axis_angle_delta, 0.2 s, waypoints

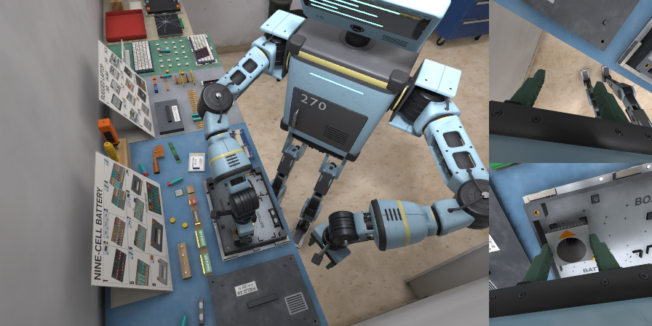R 525 -67 73, 1 -1 -100, -66 -75 0, 57. L 461 200 101, 1 -1 -100, -43 -90 0, 76. Base. Camera 861 109 988, -52 -28 -81, -53 85 5

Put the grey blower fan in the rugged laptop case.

right position: -0.2 0.2 -1.3; rotation: 0.01 1.00 0.00 0.5; gripper: 4.6
left position: 0.0 0.0 0.0
base: 0.0 0.0 0.0
